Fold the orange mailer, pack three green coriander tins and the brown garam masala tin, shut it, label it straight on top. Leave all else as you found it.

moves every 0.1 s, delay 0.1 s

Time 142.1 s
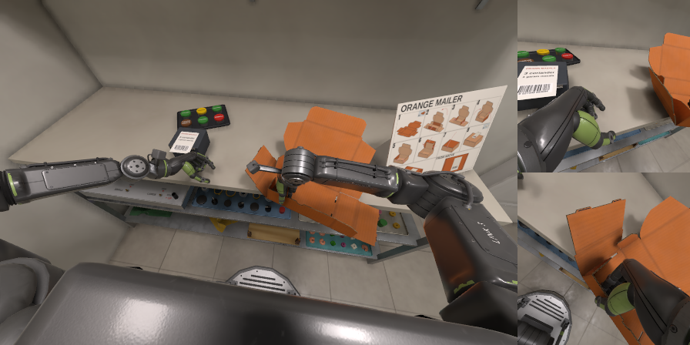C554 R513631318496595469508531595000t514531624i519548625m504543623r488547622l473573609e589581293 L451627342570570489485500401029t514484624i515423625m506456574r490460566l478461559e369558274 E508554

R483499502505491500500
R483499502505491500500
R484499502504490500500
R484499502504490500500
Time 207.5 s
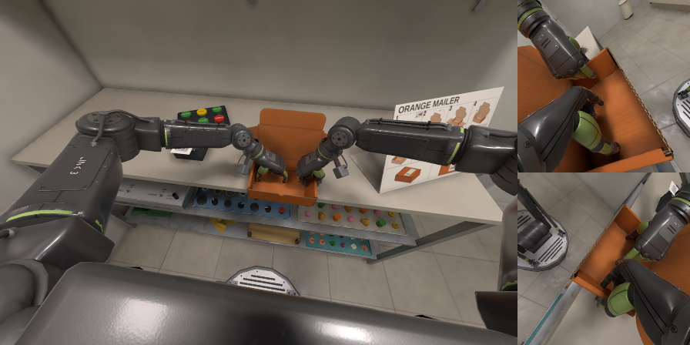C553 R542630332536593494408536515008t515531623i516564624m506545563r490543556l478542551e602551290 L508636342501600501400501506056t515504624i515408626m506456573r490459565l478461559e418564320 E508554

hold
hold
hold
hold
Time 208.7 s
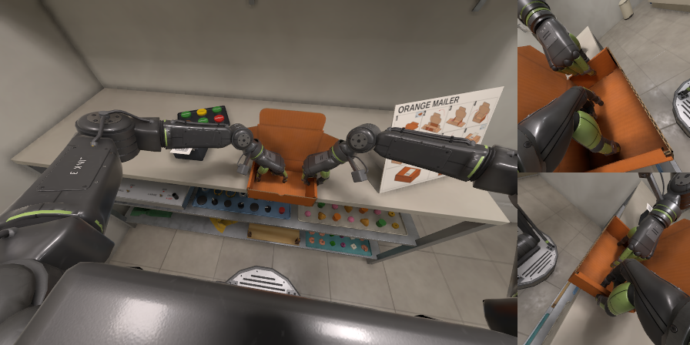C553 R542630332513599498402513516003t516535622i516562624m506545563r490543556l478542551e610557282 L508636342502600501400502506057t515504624i515408626m506456573r490459565l478461559e417565320 E508554

R497509500
R498511500499499501500
R498513500t503526489i504480491
R498514500
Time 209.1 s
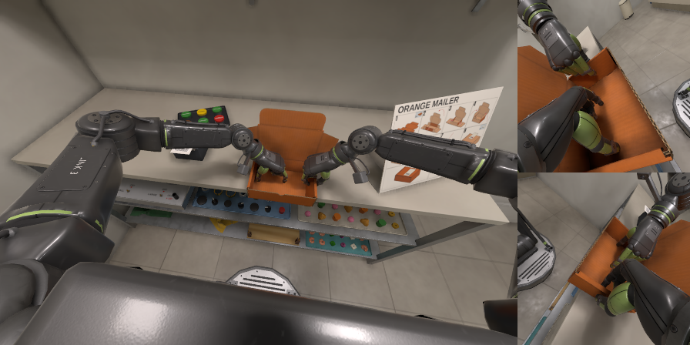C553 R542630332511599499402511515003t516535623i516561623m506545563r490543556l478542551e611559281 L508636343501600501400501506057t514504624i515408626m506456573r490459565l478461559e418565320 E508554

R498515499499500500500
R499515499499500500500
hold
hold
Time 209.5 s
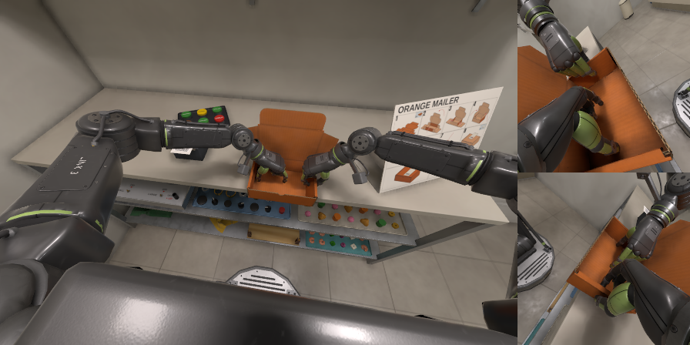C553 R542631333510600500402510516004t517532623i519558622m506545563r490543556l478542551e611559281 L508636343501600501400501506056t514504624i515408626m506456573r490459565l478461559e418565321 E508554

Rt501526490i500486495
Rt500521493i499491498
R500514498t500517495i499494499
R500515498t500515496i500497500
Rt501513496i501498500
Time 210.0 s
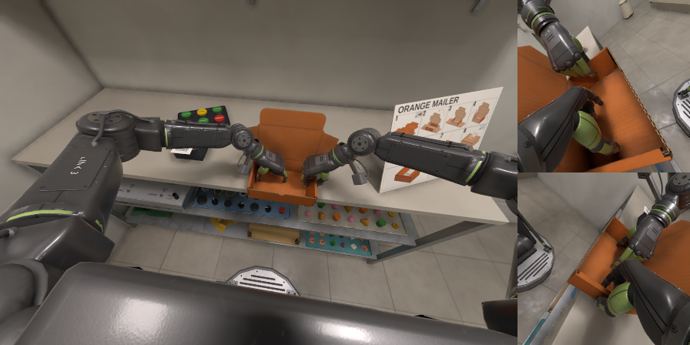C553 R542632332510600499402510515006t515531624i516559622m506545563r490543556l478542551e611560281 L508636343501600501400501506056t514503624i515408625m506456573r490459565l478461559e418564321 E508554

R500511499499500499500t501512497i500499500
R501510499t501512497
R501510499498500499500t501510497i500499500
R501510498
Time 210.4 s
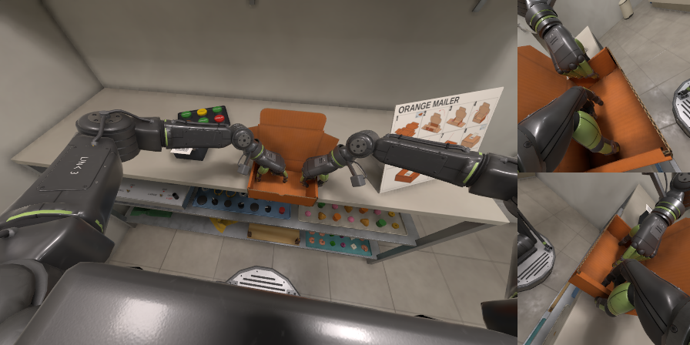C553 R542633332511599499402511516008t515530624i516562623m506546561r490543556l478542551e611560281 L508636342501600501400501506056t514503624i515407626m506456573r490459565l478461559e418564320 E508554

R501510498
R501510498499499499500t501509498
R501511498i500499500
R502511498
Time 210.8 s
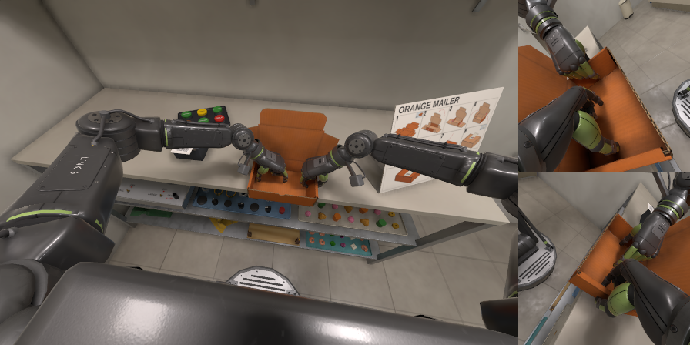C553 R542634332512599499402512515009t515530624i516562623m506546560r490543556l478542551e610560282 L508636342501600501400501506056t514503624i515407625m506456573r490459565l478461559e418564320 E508554

R502511497498500500500
R503512497e499501501
R503512497498500500500e499501501
hold
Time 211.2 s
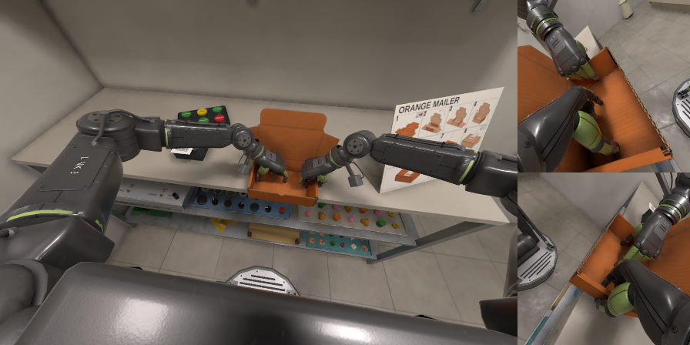C553 R542634332513599498402513515010t514529624i516562623m506546560r490543556l478542551e610560283 L508636342501600501400501506056t514503624i515407625m506456573r490459565l478461559e419564320 E508554

hold
hold
Ri501500500
hold
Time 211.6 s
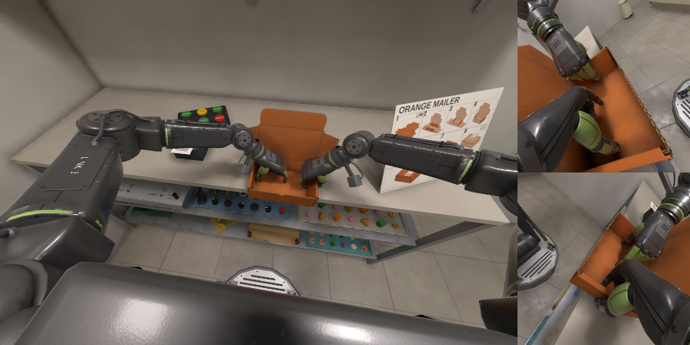C553 R542635331514599498402514515011t514528624i516563623m506546561r490543556l478542551e610559283 L508636342501600501400501506056t514503624i515407625m506456573r490459565l478461559e419564320 E508554

hold
R502507498499501500500t501505499i500499500m500499501
R501504498499501499500t500499500m500500501
R500501498499500499500t500498500i499502500
R499499499499500499500t500497500i499503500
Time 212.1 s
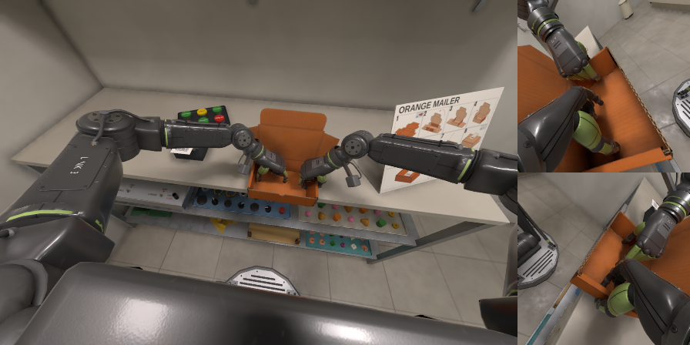C553 R542635331515599497402516515013t514527624i516564624m506547562r490543556l478542551e609559283 L508636342501600501400501506056t515503624i515407626m506456573r490459565l478461559e418564320 E508554

R498496500499500497500i500503500
R497495501499500495500t500497500r500500501
R496497501498500490500t500497500m500499501r500499501l500500501
R495498501498500486500i500499500
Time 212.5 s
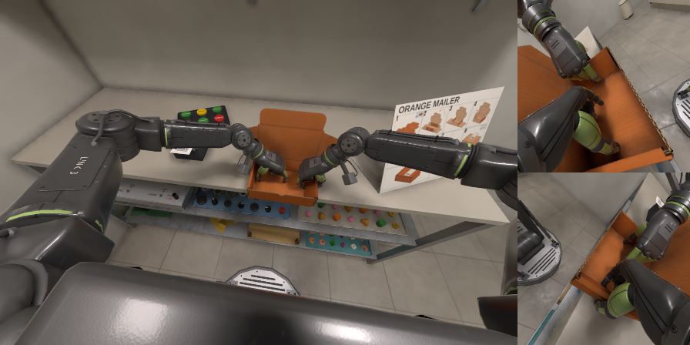C553 R541634331522598495404522515018t514524624i516568624m506547562r490543556l478542551e607557285 L508636342501600500400501506056t515503624i515408626m506456573r490459565l478461559e418564320 E508554

R494499501498500484500
R494500501498500484500t501500500
R495499501498500490500
Rt502507499i500502501m500498511r500498509l501498507
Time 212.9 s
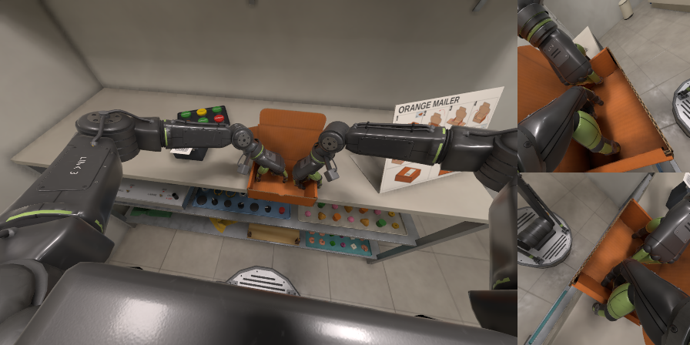C554 R540634331543590492411543513025t514517625i515568624m506546563r490542557l478542552e598553293 L508636342501600500400501506057t515504624i515408626m506456573r490459565l478461559e418564320 E508554

R497498501500500499500t501514498i500498500m500498509r500498507l501498506
Rt501520497i501492499m500499504r500499503l501499503
Rt501525494i502483495m500500497r500500497l501501498
Rt502532490i504474490
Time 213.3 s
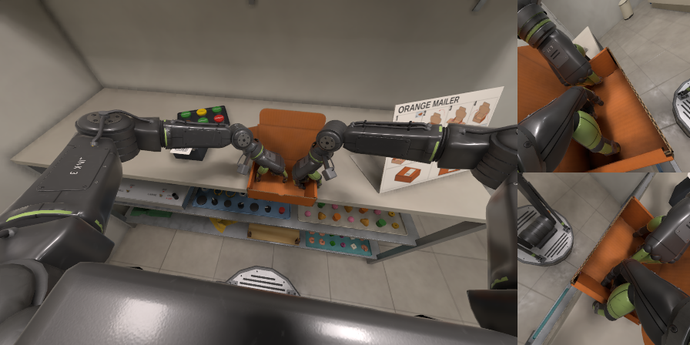C553 R540634331544590492411544514019t515521624i516568625m506544570r490541563l478540557e597552294 L508636342502600501400502506057t515504624i515408626m506456573r490459565l478461559e418564320 E508554

Rt502532490i504473490m500500497r500500497l501501498
Rm500500497r500501497l500501498
Ri502482492m500500497l500500498
Ri502487494m500500497r500501497l500500498
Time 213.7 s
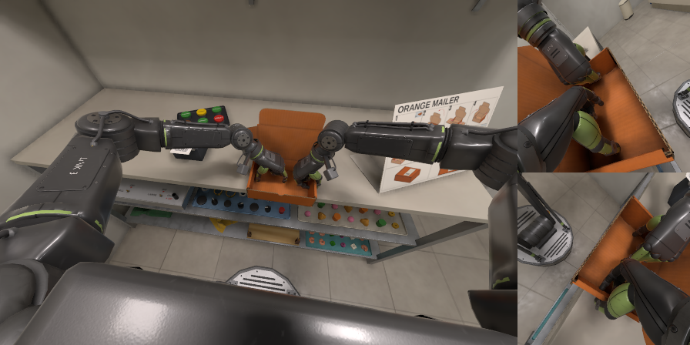C553 R541634331543590492411544514005t516529622i517554621m507544566r490541559l479541554e597552294 L507636342502600501400502506057t515505624i515409626m506456573r490459565l478461559e417565320 E508554

Ri502490495m500501498l500501498
Rt503525491i502490495r500501498l500501498
Rm500501499r500501499
R493499501t502522492
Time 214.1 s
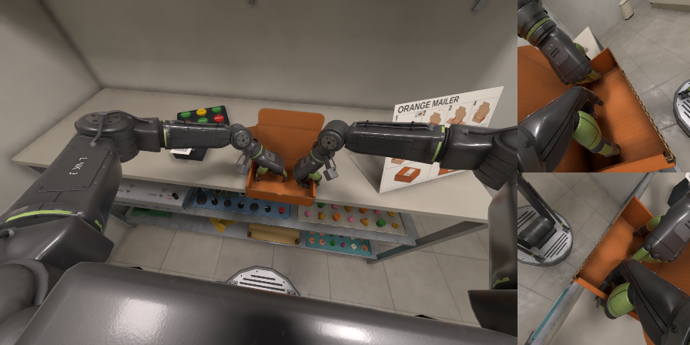C553 R540634331543590492411544514002t516532622i517553620m507544563r490542556l478542551e597552293 L507636343502600501400502506060t514507623i514407625m506456573r490459565l478461559e417565320 E508554

R496499500i502489495r500501499 Lt501492501i501501500
R498499500 Lt501489502i501505501m500500498r500500499l501500499
R499498500 Lt501487502i501507501m500500497r500500497l501500498
R500498500t501520493i502487494 Lm500500497
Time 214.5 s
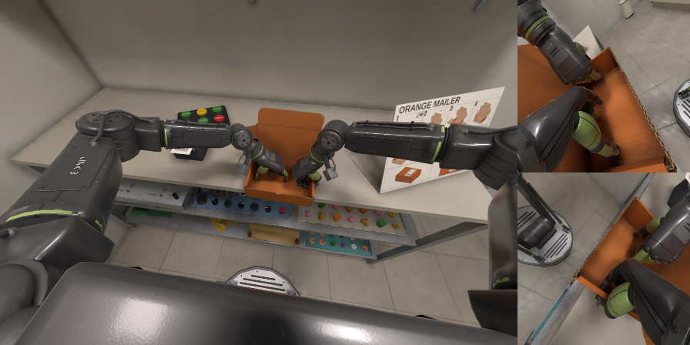C554 R541633331543590492411544514001t516533622i518554621m507545563r490543556l478542551e598552293 L508636342501600501400501506061t514507623i513405625m506456572r490459564l479461558e418564320 E508554

R500498499 Lt501489501i502506501m500500497r500500497l500500498
R501498499 Li502505501m500500497r500499498l500499498
R502498499t501517494i502484493 Lt501490501m500500498
R502498499 Li501505501
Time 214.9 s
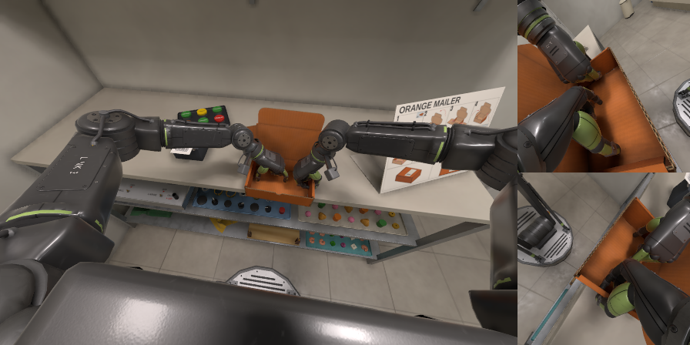C554 R541633330543590492411543514000t516535622i517556621m507545563r490543556l478542551e599552293 L508636342501600501400501505060t515506624i514404625m506456569r490459561l479460555e418564320 E508554

R503498500 Lt500493501i501504501m500500501r500500501l500500501
R503498500 Lm500500502
Li501503501m500500503r500501502l500501502
Rt502515494i504482491 Lt501494501r500501502
Lm500500502
hold
Lt501493501i502504501
Li502505501m500500499
Lt501492501r500500499
Ll501499499
Lm500500499
hold
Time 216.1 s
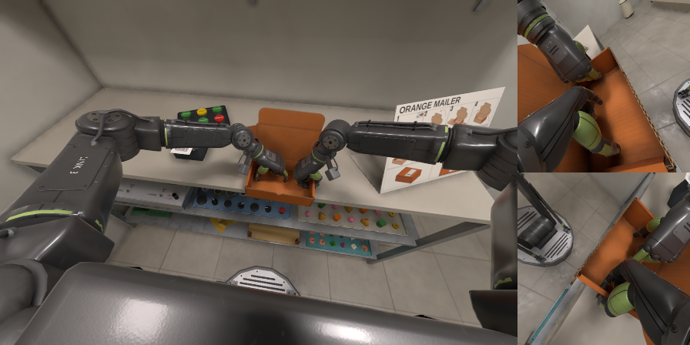C554 R542633330543590492411544513000t516536622i517557622m507545563r490543556l478542551e599552292 L508636342501600501400501505060t515505624i514404625m506456570r490460562l479460556e418564319 E508554

Lt500493501i501504501
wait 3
Rt501514495i504481491 Lt500492501i501505501
hold
Lr500499499
Lm500500499
hold
hold
R502498500501501506500
R502498499503501513500e517504487
R501498499503501516500t501520493i504476489
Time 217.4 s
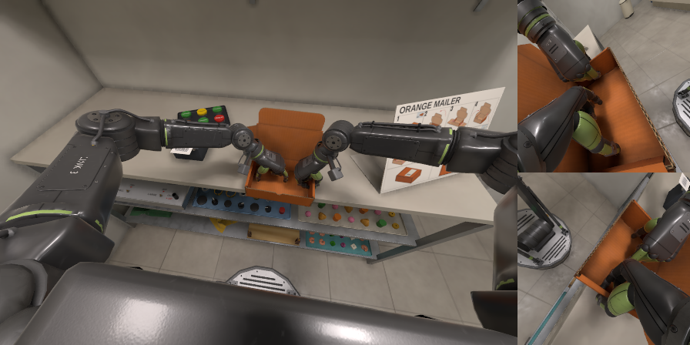C554 R541633330537593492408537514000t515536622i517556621m507545563r490543556l478542551e601553291 L508636342501600501400501505060t514505624i513404625m506456569r490459562l479460556e419564319 E508554

R500498499503502516500i505476489
R500500499502502514500t502522492
R500502499502501511500t502526490i504477487
R500505499501500506500t503527489
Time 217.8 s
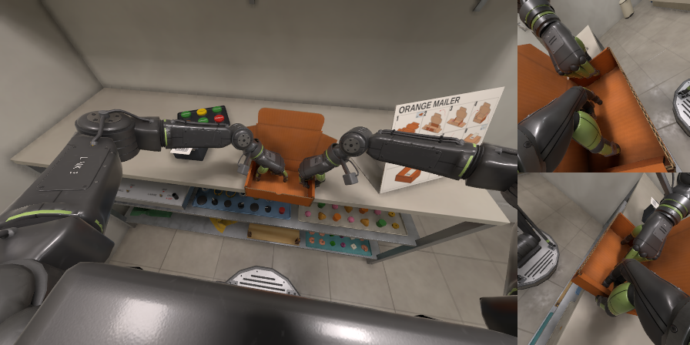C554 R540633331516599496403516518000t514533623i517552622m507546562r490543556l478542551e608557284 L508636342501600501400501505060t514506624i513404625m506456569r490459562l479460556e418564320 E508554

R500507499t503528489i504479488
R500510499
R500511499499500502500
R501513499t503530488
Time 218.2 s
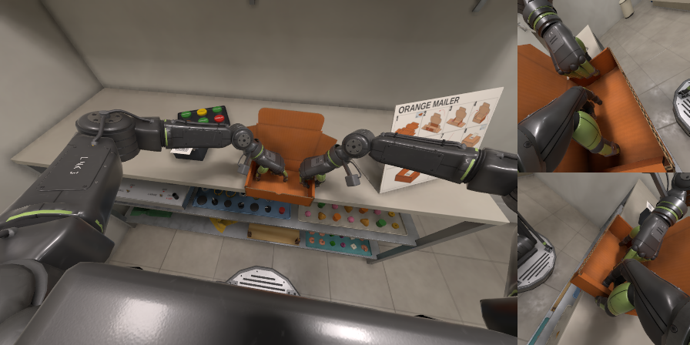C553 R540633331513599497402513518001t515532624i518550621m507546561r490543556l478542551e610558283 L508636343501600501400501505060t514505623i513404625m506456569r490459562l479460556e418564320 E508554

R501514498t504532487i503484492
R502514498 L498516497l500500499
Lt502491501
hold
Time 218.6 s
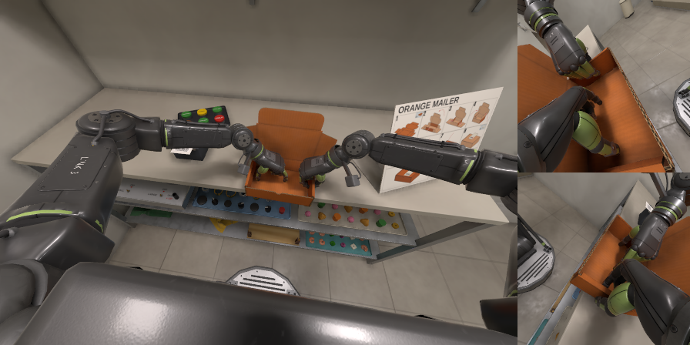C553 R540634332512599498402512518001t515531624i518549621m507546560r490543556l478542551e610559283 L508636343501600501400501505060t513505623i513404625m506456569r490459562l479460556e418564321 E508554

hold
hold
R502512498499500502500t502517495i502492496m500500501
R502510498499500503500t501500500i500499500
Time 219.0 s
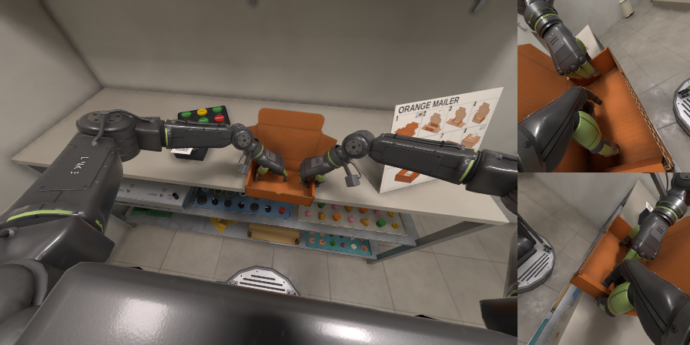C553 R540633332512599498402512518001t515531624i518549621m507546560r490543556l478542551e610559283 L508636343501600501400501505060t514505624i513404625m506456569r490459562l479460555e419564321 E508554

R503508497499500503500t500498500i500502500
R504506497499500503500t500497500i499505501
R504504497500500503500t500491499i498514502m500500502r500499502l500499501
R505502496500500503500t501485499i498525503m500499507r500498506l501497503
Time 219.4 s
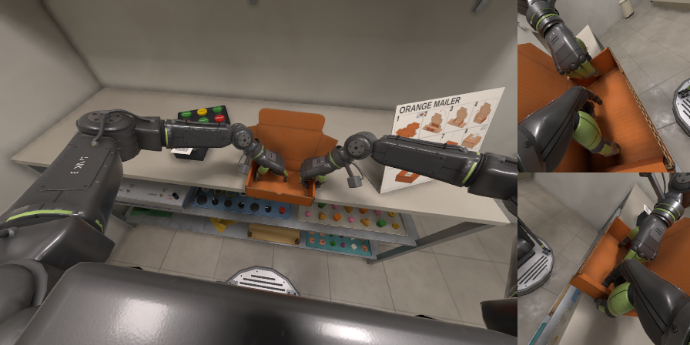C554 R540633331508600498402509518007t514527624i517552622m507546560r490543556l478542551e611560281 L508636343501600501400501506060t515505624i514404625m506456569r490459562l479460555e419564320 E508554

R505500496500500503500t500488500i498521503m500497513r500499504l500499504
R505496496500500503500t500494500m500497515r500497504l500499503 Lt500492501
R504487497t500500501i500505501r500499505l500501504 Ll500500501
R504477498499501501500m499500510l501499505
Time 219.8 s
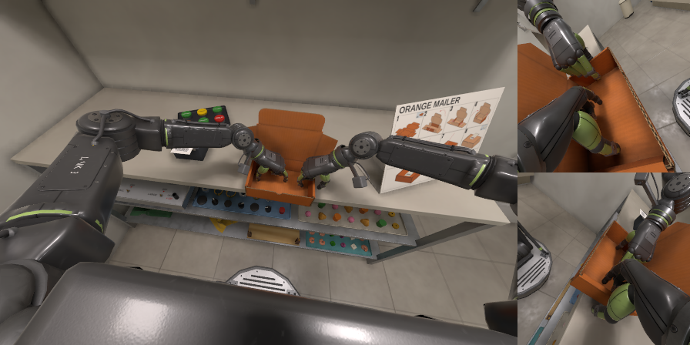C554 R540631330505600499402505518030t515515624i515575625m507544572r490540561l478540555e613560279 L508636343501600501400501506060t515505624i513404625m506456569r490459562l479460555e419564320 E508554

R507465502501503503500m499500506l501499504e508485491
R513462505503506507500t500501500m500500499r500500502e513487483
R524475509505510513500m500499498e520502469
R533490512508513519500e522513461
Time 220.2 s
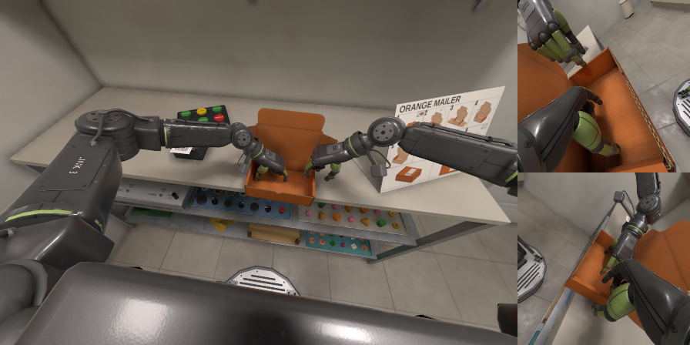C554 R544616331497600501403497524029t515516625i516577625m506544578r490540565l479539559e616554274 L508635343501600501400501505060t514506624i513404625m506456569r490459562l479460556e418564320 E508554

R538498513509514521500m500500498 Li502505501
R537500512509514521500 Ll500500499
R536499513509514520500
R534500513509514519500m500500499
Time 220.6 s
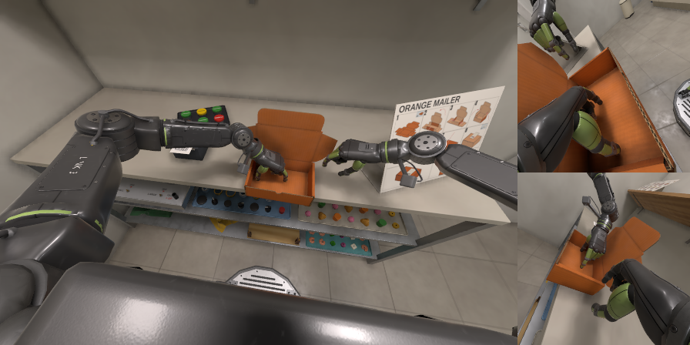C553 R559615338469594517416465541029t515516624i516577625m506544575r490540566l479539559e624561258 L508636343501600501400501505060t514506623i514405625m506456569r490459562l478460556e418564320 E508554

R529500511507512516500
R521500508505509512500
R511500504503505507500
hold
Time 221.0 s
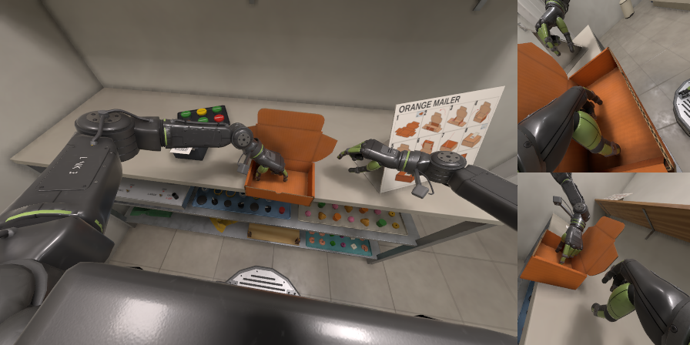C553 R569614342454583532433444549029t515516624i516577625m506543574r490540566l479539559e626568249 L508636343501600501400501505060t514506623i514405625m506456569r490459561l478460555e418564320 E508554

hold
hold
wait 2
R499500499
hold
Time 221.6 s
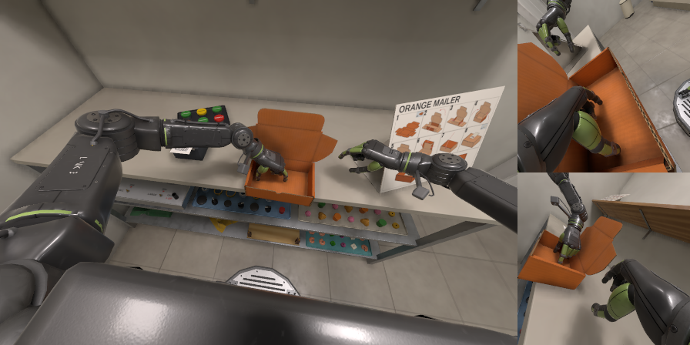C553 R570614342454582533434443549029t515516624i516577625m506543574r490540566l479539559e626569248 L508636343501600501400501505060t514506623i514405625m506456569r490459561l478460555e418564320 E508554

hold
hold
R493500510501500500500e496508507
R487501518e492515514
R481502518e491515516
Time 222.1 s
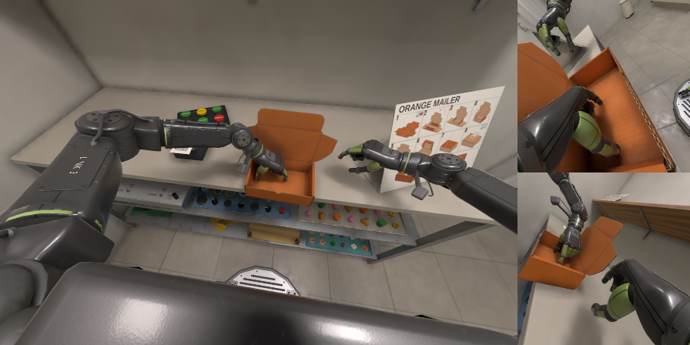C553 R569615344454582533434443549029t515516624i516577625m506543574r490540566l479539559e625570249 L508636343501600501400501505060t514506623i514405625m506456569r490459561l478460555e418564320 E508554

R479502514501501500500
R478502504
R479502494500502499500 Ll501500501
R485501487499505498500
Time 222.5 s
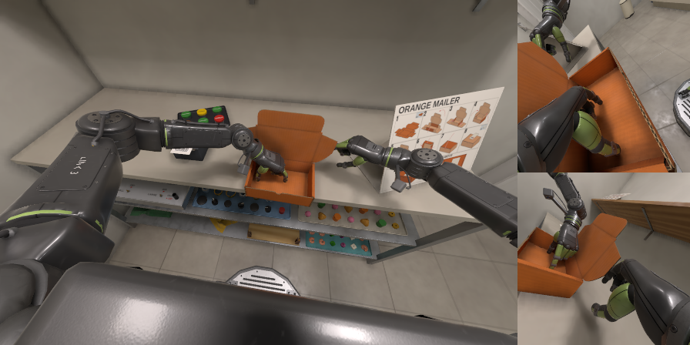C554 R560616349454582534434442549029t515516624i515577625m506543574r490540566l479539559e623576254 L508636343501600501400501505060t515506624i514405625m506456569r490459561l478460555e418564320 E508554

R490499483499508498500i499501500
R489498481499509498500
R487498483498509498500
R487498488498508498500i500501500
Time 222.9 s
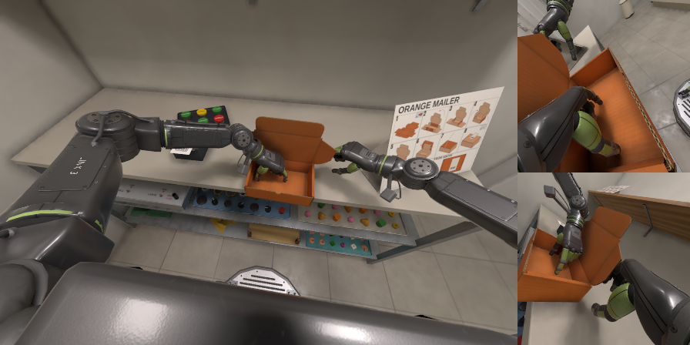C554 R555616342460584537438445556029t515516624i515577625m506543574r490540566l479539559e625571249 L507636343501600501400501505060t515506623i514405625m506456569r490459562l479460556e418564320 E508554

R488498492499506499500
R488498494500504499500
R487498494499504499500
R485497495499506498500i501502500
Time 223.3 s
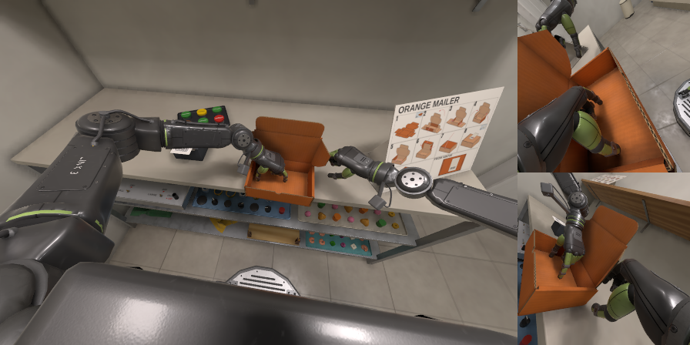C554 R551616338464585539444447563028t515516624i514576625m506543574r490540566l479539559e626561251 L507636343501600501400501505060t515506623i514405625m506456569r490459562l479460556e418564320 E508554

R484497496499508498500
R482498499498508497500i502503501
R479499502497509497500i502504501
R479499506497510497500
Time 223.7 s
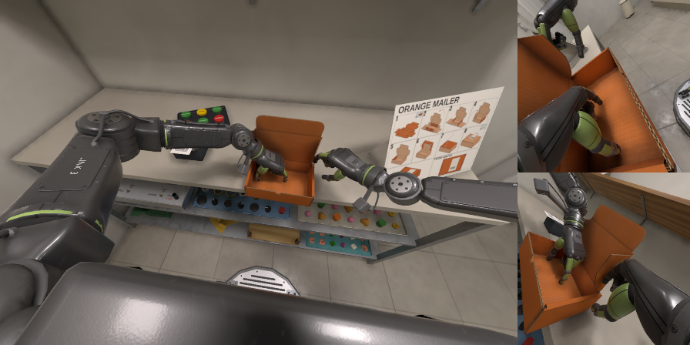C553 R545615337470586541451449571028t515516624i514575625m506543574r490540566l479539559e622545262 L507636343501600501400501505060t515506623i514405625m506456569r490459562l479460556e418564320 E508554

R481500509497510498500i501504500e478485532
R487500508498507498500
Ri500504500
R506498499501495500500
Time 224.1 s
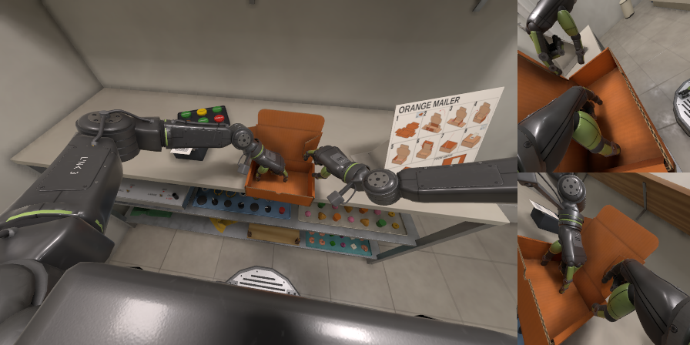C554 R538615339478589541459454579029t515516624i516577625m506543574r490540566l479539559e614538275 L508636343501600501400501505060t515506623i514405625m506456569r490459562l479460556e418564320 E508554

R515498494502488501500
R522498490502484502500i499503500
R523498488502483503500
R523500489502488501500 Lt500492501i501504501m500500501
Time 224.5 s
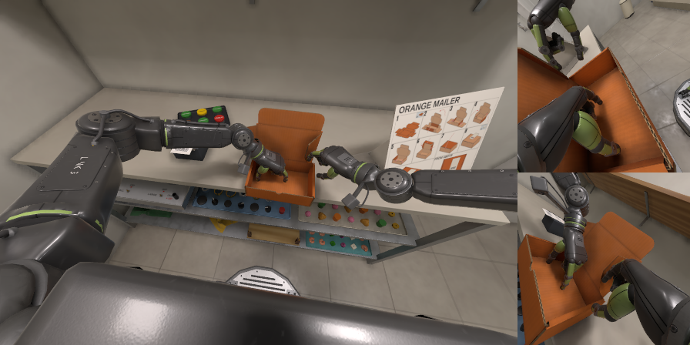C554 R543614337471587540449451571030t515516624i516579626m506543574r490540566l479539559e621543265 L508636343501600501400501505060t515506624i514404625m506456569r490459562l479460556e418564320 E508554

R520500491501495500500i499500500 Lr500500501
R513497493501499501500i500498500
R510497493501500502500i500497500 Lt501491501i502505501
R510497493501500502500 Lm500500499r499500500
